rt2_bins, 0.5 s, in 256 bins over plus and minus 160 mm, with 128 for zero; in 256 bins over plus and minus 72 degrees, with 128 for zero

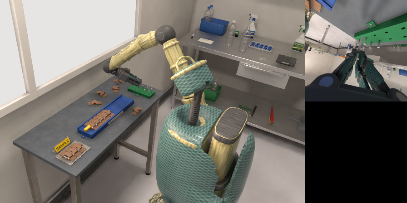R 600 -388 122, -70 -52 -50, 59 -81 1, 8. Base. Camera -268 1087 1100, 38 -75 -55, -86 -50 9

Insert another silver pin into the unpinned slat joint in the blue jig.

0 103 226 116 158 87 100 255 128 128 128
